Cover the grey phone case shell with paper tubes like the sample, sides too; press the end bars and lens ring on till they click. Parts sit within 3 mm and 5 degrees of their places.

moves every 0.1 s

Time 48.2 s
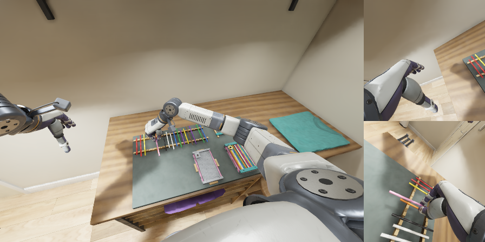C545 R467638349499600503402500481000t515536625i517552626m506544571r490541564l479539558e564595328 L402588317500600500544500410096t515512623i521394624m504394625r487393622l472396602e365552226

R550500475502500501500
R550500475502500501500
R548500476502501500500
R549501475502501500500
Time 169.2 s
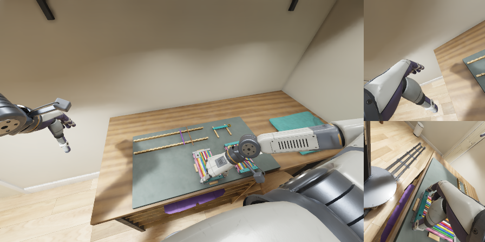C545 R534645304498600500403498475065t515494624i515601625m506545563r490543556l478541551e625554297 L402589317500600500544500410096t515512623i521394624m504394625r487393622l472396602e365552226

R500503499
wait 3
Rt501508502i500493502
Rt500501500i500499500
Rt500498500i500502500
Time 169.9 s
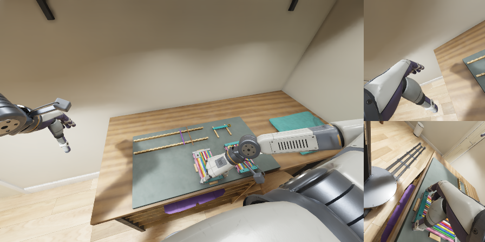C545 R534646304498600500403498475066t515492624i515602625m506545563r490543556l478541551e625554297 L402589317500600500544500410096t515512623i521394624m504394625r487393622l472396602e365552226

Rt500497499i500503499
Rt500496499i500504499m500499503r500499502l500499501
Rm500499506r500496504l501498505
Rt501498500r500499505l500499504
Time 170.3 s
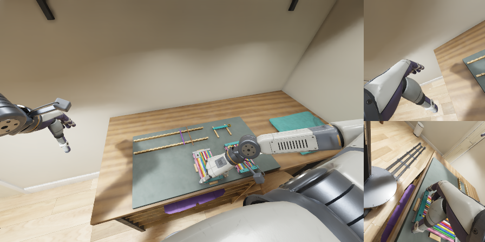C545 R534646304498600500403498475072t514488623i515605624m506544565r490542558l478540552e625554297 L402589317500600500544500410096t515512623i521394624m504394625r487393622l472396602e365552226

Rm500500506r500499503l500499503
Rm500500506r500501505l501499504
Rm500499505l501499504
R500497500l501500504
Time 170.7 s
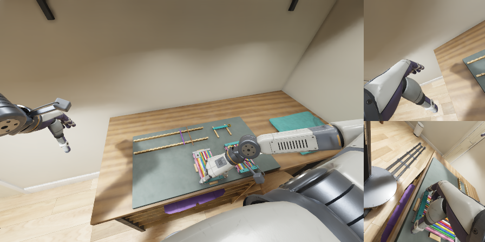C545 R534646304498600500403498475072t515487623i515605624m506544573r490541563l479539558e625554297 L402589317500600500544500410096t515512623i521394624m504394625r487393622l472396602e365552226

R500491500500499499500r500500502
R500489500500499498500
R499491500r500499501
Rr500499501
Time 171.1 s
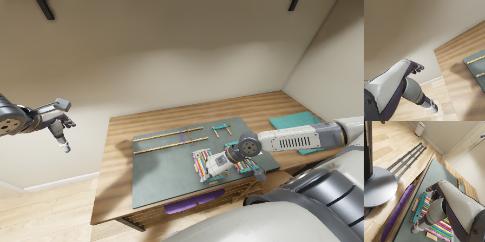C545 R534642304500600500403500474071t515488623i515605624m506543574r490541565l479539560e625552297 L402589317500600500544500410096t515512623i521394624m504394625r487393622l472396602e366552226

R499498500
hold
Rt500512501i500488501
hold
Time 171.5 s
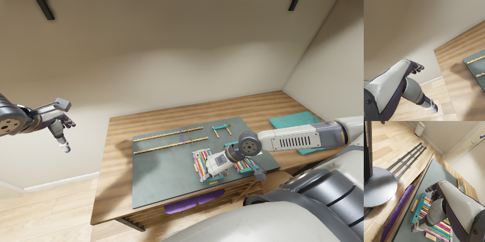C545 R534642304500600500404500474062t516494624i515598626m506543574r490540566l479539560e625552297 L402589317500600500544500410096t515512623i521394624m504394625r487393622l472396602e365552226

Rt500513501i500488500
Rt500509496i500494497
Rt500507495i500494495
Rt500510499i500492501r500500499l500500499
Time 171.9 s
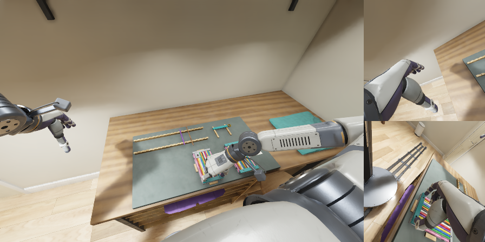C545 R534642304500600500403500474043t515506621i515587622m506543574r490540566l479539560e625552297 L402589317500600500544500410096t515512623i521394624m504394625r487393622l472396602e365552226

Rt500500499i500500499r499500500l500499500
Rt500499499i500501498l500499500
Rt499498497i500502496r500500501l500500501
Rt497500498
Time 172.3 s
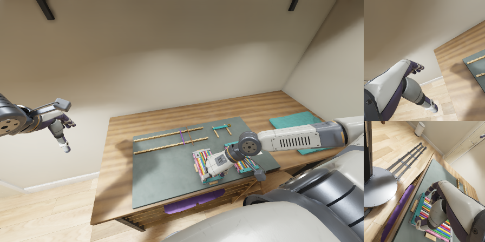C545 R534642304500600500403500474043t515507620i515586620m506543574r490540566l478539560e625552297 L402589317500600500544500410096t515512623i521394624m504394625r487393622l472396602e365552226

R500503500t500500499
R500506500t499500500
R500508500t501499500
R500508500
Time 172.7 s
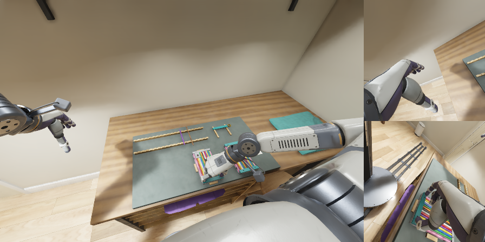C545 R533643304500600500404500474043t514507619i515586620m506543574r490540566l478539560e625554297 L402589317500600500544500410096t515512623i521394624m504394625r487393622l472396602e365552227

R501510500
R501512501t501500499
R502513501
R502514501
R502514501
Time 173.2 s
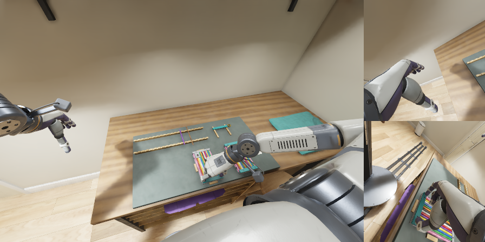C545 R533644305500600501404500474044t514506618i515586619m506543574r490540566l478539560e625555298 L402589317500600500544500410096t515512623i521394624m504394625r487393622l472396602e366552227

Rt502502501
Ri500501502
hold
Rt502502501
R502513501
R502510501
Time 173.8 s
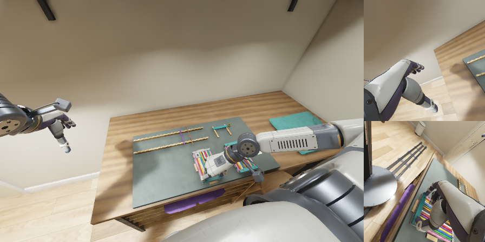C545 R533644305500600501404500474043t514506619i515586619m506543574r490540566l478539560e625555298 L402589317500600500544500410096t515512623i521394624m504394625r487393622l472396602e365552227

R502506500
R501501500
R502493503t503494506i500514506
R503483509t498482504i501520502
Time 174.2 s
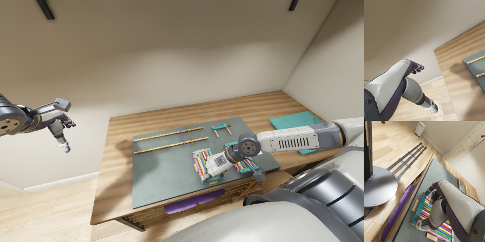C545 R534642304500600500404500474045t516507621i515591623m506543574r490540566l478539560e625553297 L402588317500600500544500410096t515512623i521394624m504394625r487393622l472396602e365552226

R506481521t499482503i501515501
R511488536t500488499
R514495547t501495499
R515498551500500499500
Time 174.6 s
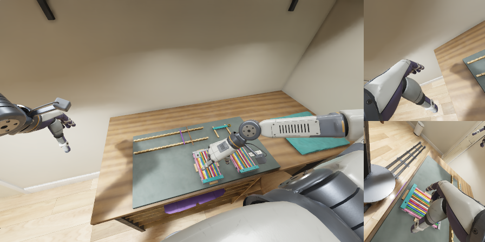C545 R537637316500600500403500474071t516489623i516606623m506543574r490540566l478539560e625550297 L402588317500600500544500410096t515512623i521394624m504394625r487393622l472396602e366552227

R516500551
R516500550
R515500550
R515501550
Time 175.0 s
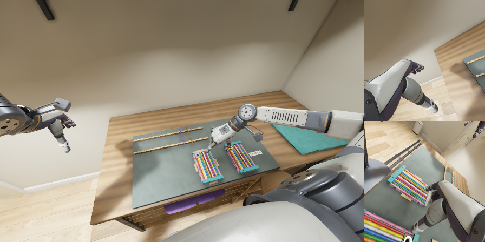C545 R544636340501600500404501474072t515488623i516606624m506543574r490540566l478539560e623560299 L402588317500600500544500410096t515512623i521394624m504394625r487393622l472396602e365552227

R516501551
R515500550e483530516
R515500550501500499500
R515500550
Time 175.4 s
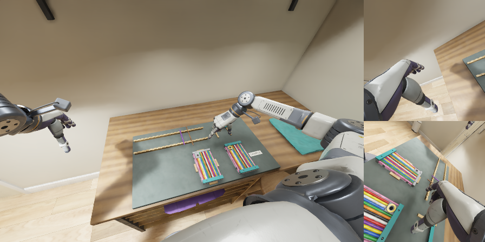C545 R550637362501600500404501474072t515488623i516606624m506543574r490540566l478539560e616574305 L402589317500600500544500410096t515512623i521394624m504394625r487393622l472396602e365552226

R515502549
R515505548
R512509538
R507513522501500498500
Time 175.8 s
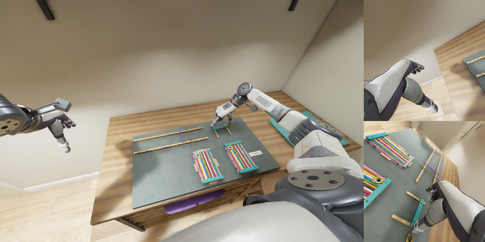C545 R556638381501600500404501474072t515488623i516606624m506543574r490540566l478539560e603582315 L402589317500600500544500410096t515512623i521394624m504394625r487393622l472396602e365552226

R503512509
R501506503
hold
R500501500500500500500
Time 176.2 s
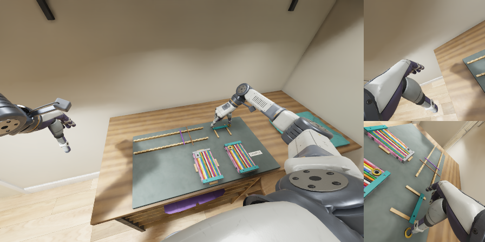C545 R556642383502600501404502473072t515488623i516606624m506543574r490540566l478539560e601584317 L402589317500600500544500410096t515512623i521394624m504394625r487393622l472396602e365552227

hold
hold
hold
hold
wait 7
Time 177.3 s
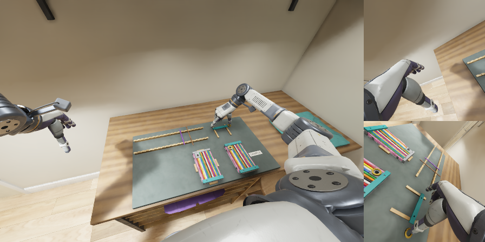C545 R556642383502600501404502473072t515488623i516606624m506543574r490540566l478539560e601584317 L402589317500600500544500410096t515512623i521394624m504394625r487393622l472396602e365552226

R500507499
R500514499
R500515499
R500511500
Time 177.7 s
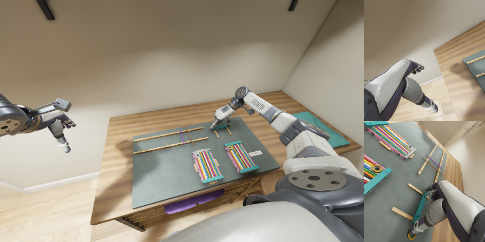C545 R556647383502600500404502473072t515488623i516606624m506543574r490540566l478539560e600586316 L402589317500600500544500410096t515512623i521394624m504394625r487393622l472396602e365552226

R500506500
hold
R501501500
Rt499510502i499489502
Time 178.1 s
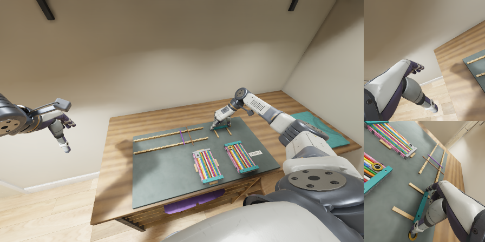C545 R557648383502600501404502473071t515488623i516605624m506543574r490540566l478539560e599586316 L402589317500600500544500410096t515512623i521394624m504394625r487393622l472396602e365552226

hold
R500500500t500509501
Rt500506502i500496501r500500499l500500499
Rt501512503i501490502m500500498r500500498l500500498
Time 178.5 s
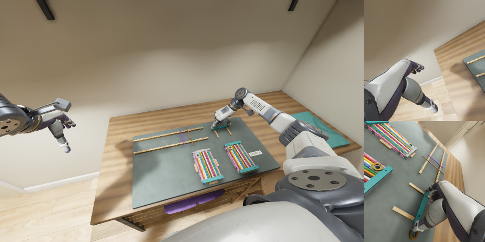C545 R557648383503600501404503473065t515491624i515600625m506543574r490540566l478539560e599586316 L402589317500600500544500410096t515512623i521394624m504394625r487393622l472396602e365552226

Rt501517503i501484503m500500497r500500497l501500497
Rt500518503i500483503m500500497r500500497
Rm500500497r500500497l501501497
Rm500500497r500500497
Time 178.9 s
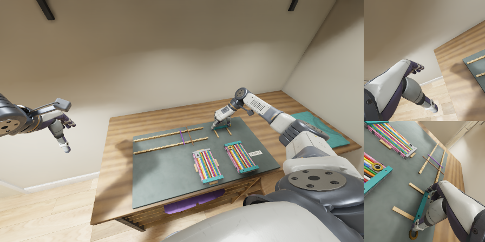C545 R557648383503600501404503473064t515492624i515599625m506543570r490540562l479540556e599586316 L402589317500600500544500410096t515512623i521394624m504394625r487393622l472396602e365552226

Ri501483502m500500497r500500497l501501498
Rm500500497r500500497l500500498
R500497500
R500490500i500484502m500500497r500501497l500500498
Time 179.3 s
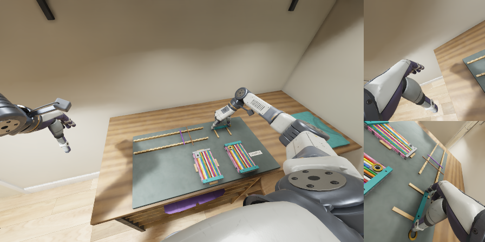C545 R557647383503600501404503473064t515492624i515598625m506543567r490540559l479540554e600586316 L402589317500600500544500410096t515512623i521394624m504394625r487393622l472396602e365552226

R495482494
R485478483m500500497l500501498
R475482472e520489487
R470491466i501485502m500501498r499501499
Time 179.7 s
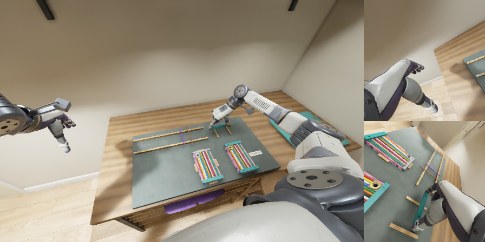C545 R549639374503600501404503473064t515492624i515598625m506543563r490541557l478541552e605582313 L402588317500600500544500410096t515512623i521394624m504394625r487393622l472396602e365552227

R468498462
R467500462m500502499l500501499
R466500462m500501500r500501499
R467500462
